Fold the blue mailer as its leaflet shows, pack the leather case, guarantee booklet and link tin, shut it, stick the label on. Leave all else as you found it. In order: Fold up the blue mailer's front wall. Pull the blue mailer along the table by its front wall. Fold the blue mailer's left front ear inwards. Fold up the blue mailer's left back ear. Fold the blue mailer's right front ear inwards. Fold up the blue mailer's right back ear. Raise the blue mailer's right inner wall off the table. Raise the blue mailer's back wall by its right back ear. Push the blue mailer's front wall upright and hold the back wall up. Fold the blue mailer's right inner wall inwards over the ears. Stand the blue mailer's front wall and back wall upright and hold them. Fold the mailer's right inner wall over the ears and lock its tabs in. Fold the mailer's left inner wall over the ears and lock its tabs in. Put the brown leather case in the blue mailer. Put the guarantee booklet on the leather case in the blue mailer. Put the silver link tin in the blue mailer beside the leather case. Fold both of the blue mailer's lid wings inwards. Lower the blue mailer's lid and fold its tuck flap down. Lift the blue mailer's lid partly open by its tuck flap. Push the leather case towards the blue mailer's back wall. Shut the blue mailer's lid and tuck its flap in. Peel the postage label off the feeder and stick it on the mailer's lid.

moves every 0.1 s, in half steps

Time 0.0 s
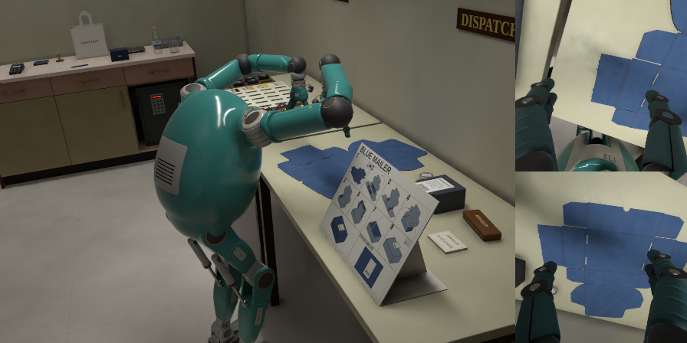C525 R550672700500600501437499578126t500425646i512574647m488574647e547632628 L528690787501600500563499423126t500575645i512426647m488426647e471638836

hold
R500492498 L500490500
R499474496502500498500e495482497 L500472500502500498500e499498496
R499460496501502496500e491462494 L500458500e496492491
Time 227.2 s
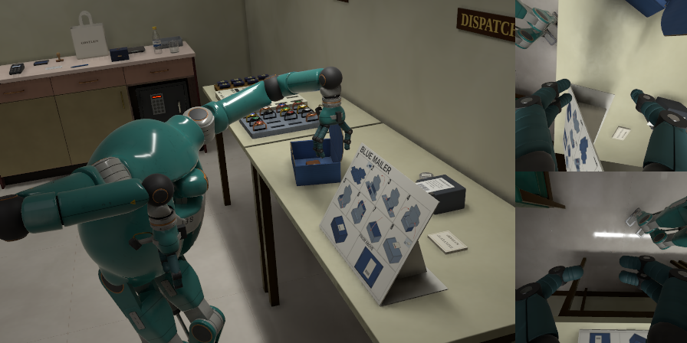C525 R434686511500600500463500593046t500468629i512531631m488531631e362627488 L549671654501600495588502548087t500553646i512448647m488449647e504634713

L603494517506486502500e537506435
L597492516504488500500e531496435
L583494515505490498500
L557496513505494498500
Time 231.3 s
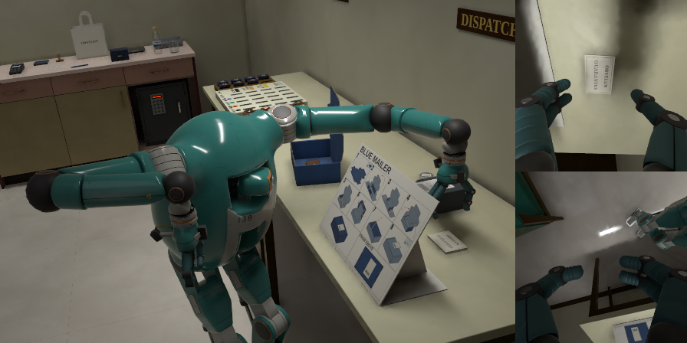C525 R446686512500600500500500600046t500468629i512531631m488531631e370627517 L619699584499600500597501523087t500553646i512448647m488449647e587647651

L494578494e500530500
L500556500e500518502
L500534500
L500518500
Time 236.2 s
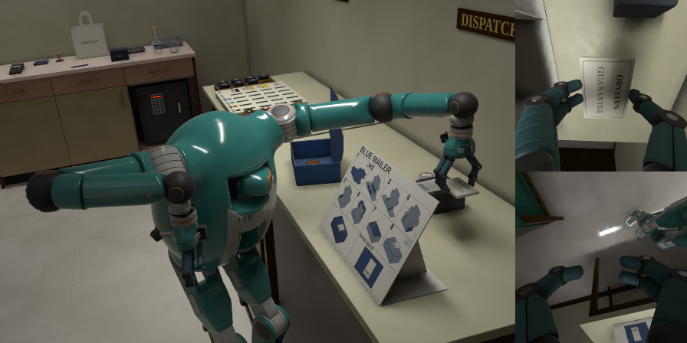C525 R446686512500600500500500600046t500468629i512531631m488531631e370627517 L626678592498600500597501523065t500548645i512465647m488466647e587639652

L527440536
L522458526
L514474516
L506488508
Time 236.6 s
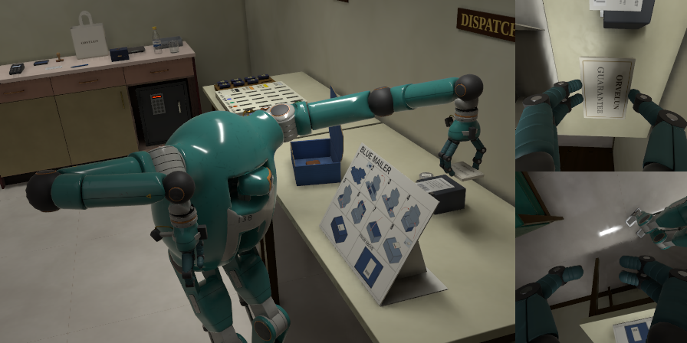C525 R446686512500600500500500600046t500468629i512531631m488531631e370627517 L630670597498600500597502523065t500548645i512465647m488466647e586634652

hold
L500500500
hold
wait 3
L498502500
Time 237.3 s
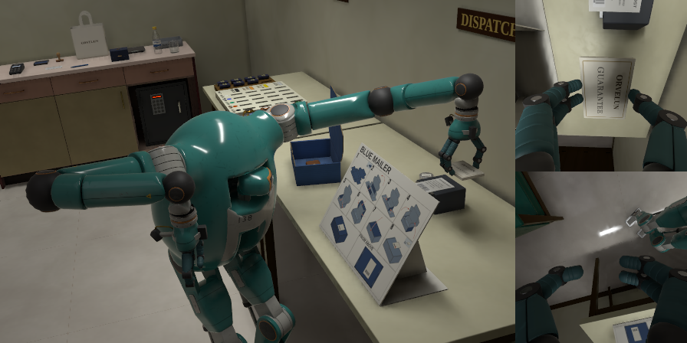C525 R446686512500600500500500600046t500468629i512531631m488531631e370627517 L630669597498600500597501523065t500548645i512465647m488466647e586634652

hold
hold
hold
B498498503
B492493510
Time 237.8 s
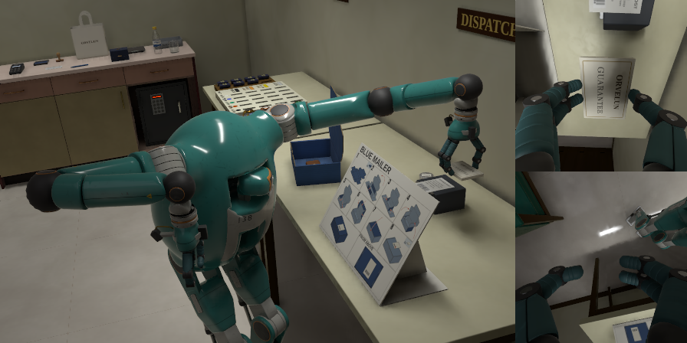C525 R446686512500600500499500600046t500468629i512531631m488531631e370627517 L629670598498600500597502524065t500548645i512465647m488466647e586634653

B484487520
B475480530
B468473539
B463468546
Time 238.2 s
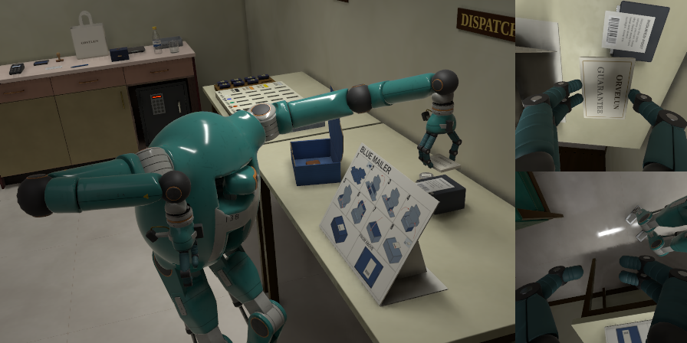C525 R443686513500600500489500599046t500468629i512531631m488531631e367627511 L616670617498600500594502534065t500548645i512465647m488466647e570634665

B460465550
B460465552
B460465551
B462467548
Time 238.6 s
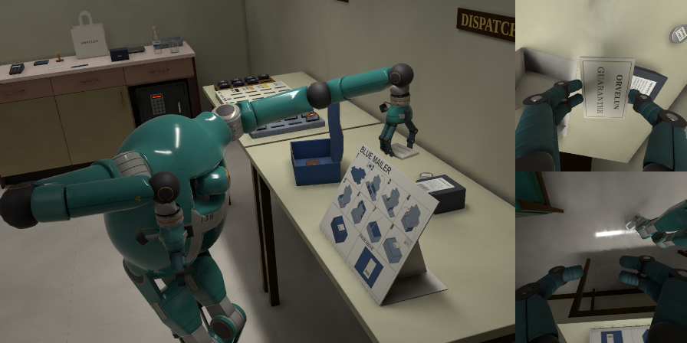C525 R437686513500600500474500597046t500468629i512531631m488531631e363627500 L592670643498600500588501548065t500548645i512465647m488466647e540634683

B466471543
B472476536
L506504500500502500500 B479482527
B488489517
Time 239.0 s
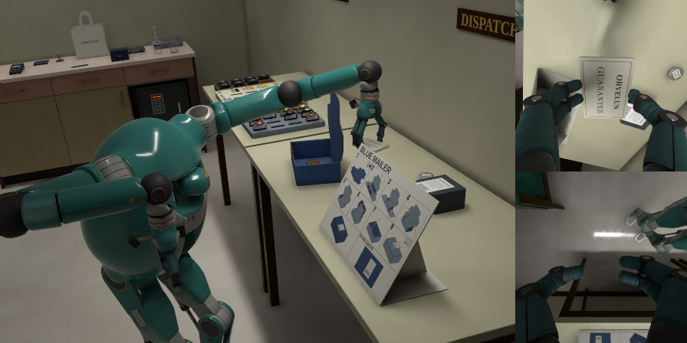C525 R433686513500600500465500594046t500468629i512531631m488531631e361627492 L576669656499600500583501555065t500548645i512465647m488466647e516634693

hold
hold
hold
hold
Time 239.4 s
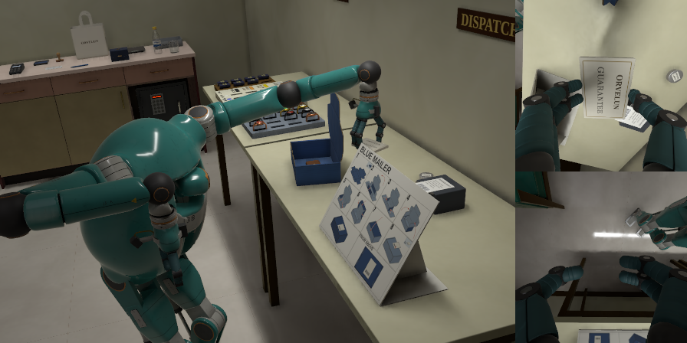C525 R434686513500600500464500593046t500468629i512531631m488531631e361627491 L575670658499600500583501556065t500548645i512465647m488466647e514634694

hold
hold
hold
L494502500
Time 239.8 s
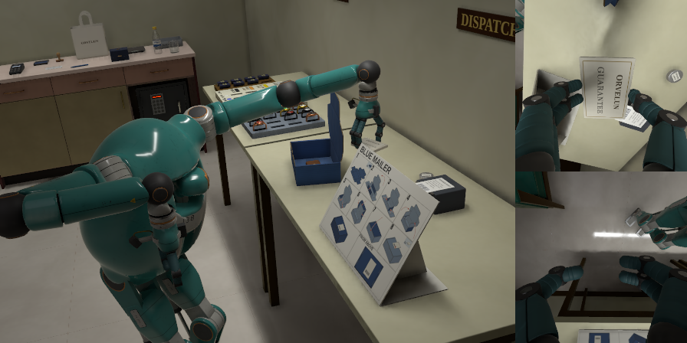C525 R434686513500600500464500593046t500468629i512531631m488531631e361627491 L575670658499600500583501556065t500548645i512465647m488466647e514634694

L459504494500506500500e486498540
L420506490500510500500e472494571
L399510490500512500500e468494574
L397512489499512502500e468498565
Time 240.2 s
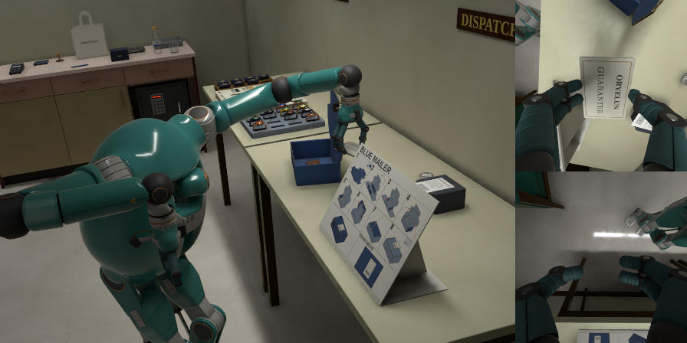C525 R434686513500600500464500593046t500468629i512531631m488531631e361627491 L558672656500600500587500550065t500548645i512465647m488466647e509634706

L399512490499512502500e465496559
L400514497499512502500
L405516516499514502500
L415520539499516502500
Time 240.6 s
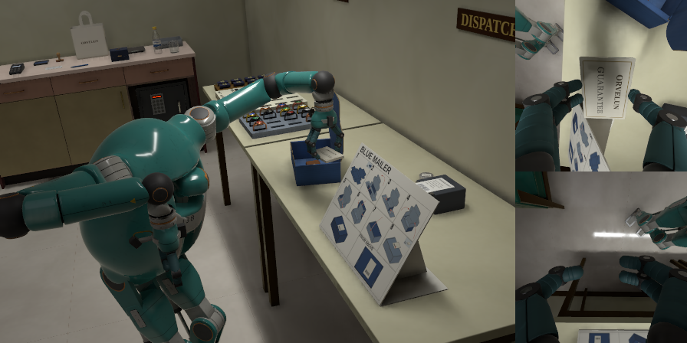C525 R434686513500600500464500593046t500468629i512531631m488531631e361627491 L537675657499600500591500541065t500548645i512465647m488466647e502632718

L439522566499516502500
L463524587499514502500
L481524596500514500500
L493522598500512500500
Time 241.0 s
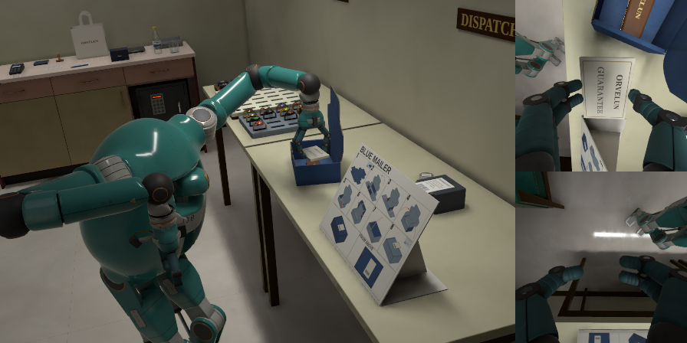C525 R434686513500600500464500593046t500468629i512531631m488531631e361627491 L530680676499600500595501531065t500548645i512465647m488466647e486627733

L497522598500512500500
L497522598500512500500
L497522600500512500500
L497522598500512500500
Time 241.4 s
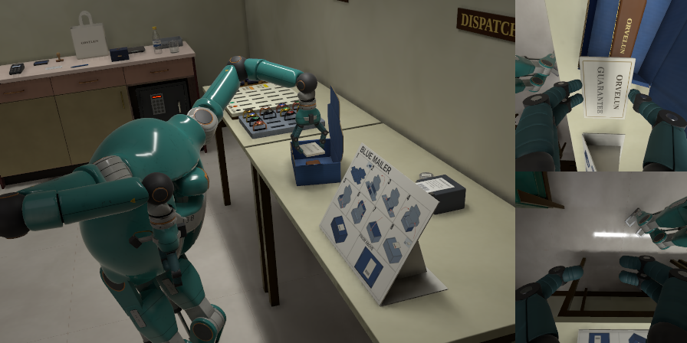C525 R434686513500600500464500593046t500468629i512531631m488531631e361627491 L529685694499600500597501523065t500548645i512465647m488466647e470619740

L497524598500512500500e450478512
L499524594501510498500e460486510
L511528580501508498500
L521530560501508498500
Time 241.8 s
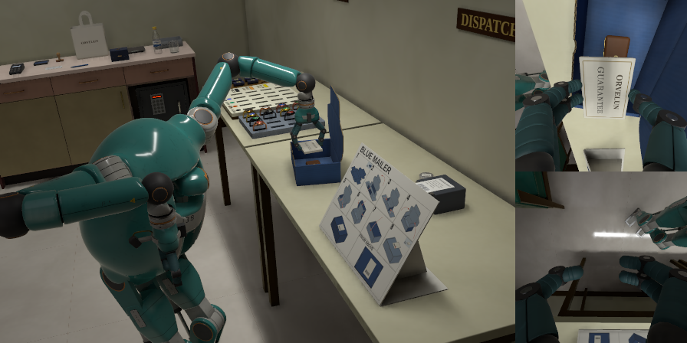C525 R434686513500600500464500593046t500468629i512531631m488531631e361627491 L530691716499600499599501515065t500548645i512465647m488466647e462616741

L519526538
L513516522502502501500
L507506509
hold
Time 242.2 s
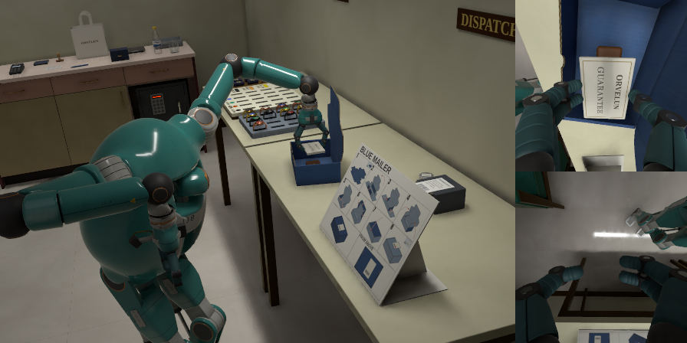C525 R434686513500600500464500593046t500468629i512531631m488531631e361627491 L533694720499600500599501513065t500548645i512465647m488466647e464617741

hold
hold
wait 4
L511532500
L522564500
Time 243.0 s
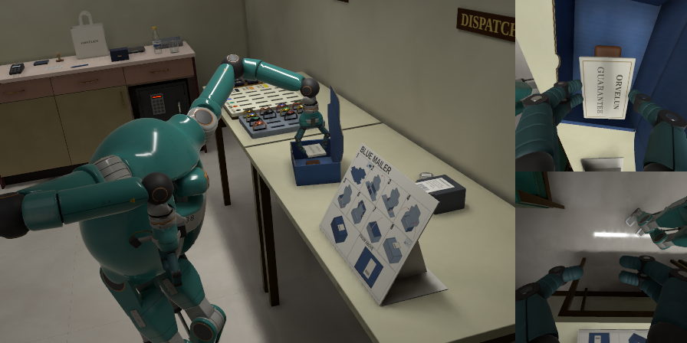C525 R433686513500600500464500593046t500468629i512531631m488531631e361627491 L534699720499600500599501513065t500548645i512465647m488466647e465618741

L516572502500502500500
L506562500
L500546500
L498530499t500490500i500508499m500507499
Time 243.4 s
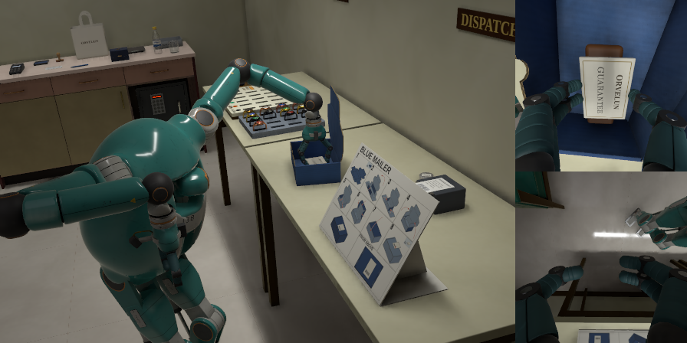C525 R434686513500600500464500593046t500468629i512531631m488531631e361627491 L536710720499600500599501512065t500548645i512465647m488466647e471622740

L500514500t500497500i500503500m500502500
Lt500501500i500499500m500499500
Lt500502500i500498500m500498500
Lt500503500i500497500m500497500
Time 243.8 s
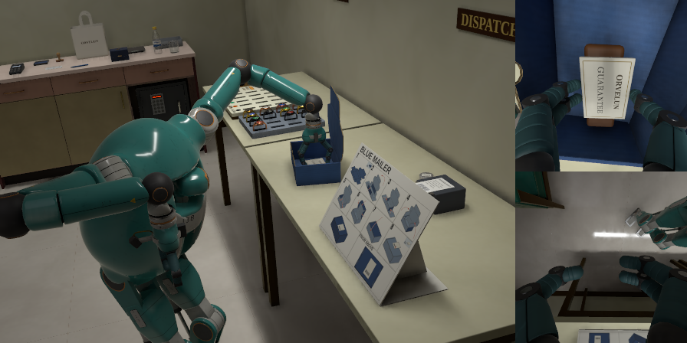C525 R434686513500600500464500593046t500468629i512531631m488531631e361627491 L536712720499600500599501512069t500550645i512464647m488464647e471622740

Lt500504500i500496500m500496500
Lt500505500i500488500m500487500
Lt500502500
Lt500498500
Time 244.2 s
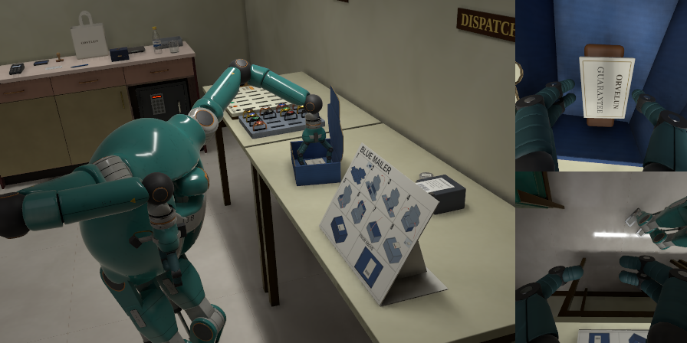C525 R434686513500600500464500593046t500468629i512531631m488531631e361627491 L536712720499600500599501512084t500554646i512453647m488453647e471622740

Lt500495500m500497499
Lt500496500
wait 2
Rt500498503i500502502m500502502
Rt500490510i500511509m500511509
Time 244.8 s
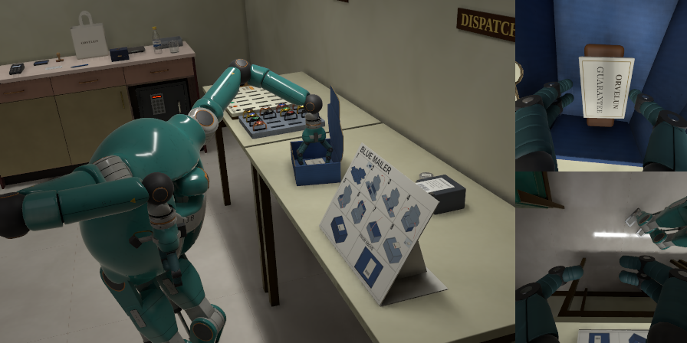C525 R434686513500600500464500593047t500468630i512531631m488532631e361627491 L536712720499600500599501512081t500550645i512452647m488451646e471622740

Rt500476516i500526515m500526515
Rt500464513i500531513m500531513
Ri500526507m500526507
Rt500483500
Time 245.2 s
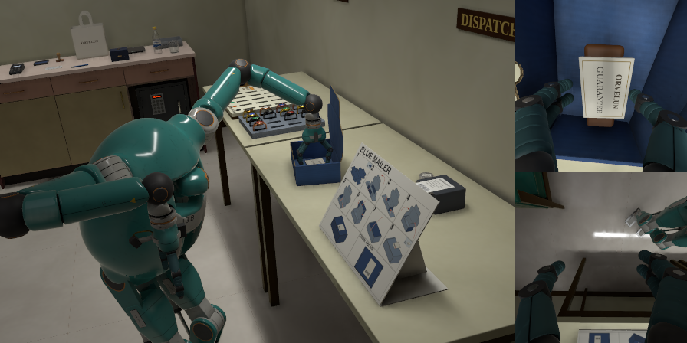C525 R434686513500600500464500593115t500433647i512565647m488565647e361627491 L536712720499600500599501512081t500550645i512452647m488451646e471622740

Rt500492499i500509500m500509500
Ri500505499m500505499
hold
R496490499500512500500t500511500i500492500m500491500 L500480500
